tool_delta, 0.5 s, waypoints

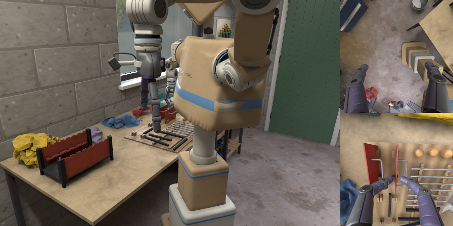R 16 546 1677, 0 100 0, 86 0 -51, 12, tips 0 -15 146, 0 14 146. L -46 202 549, 0 100 0, -28 0 96, 126, tips 0 75 146, 0 -74 147. Base. Camera 672, 0 34 94, 100 -1 0

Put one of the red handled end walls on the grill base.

R499500527500501500501t500499500i500500500 B500500500
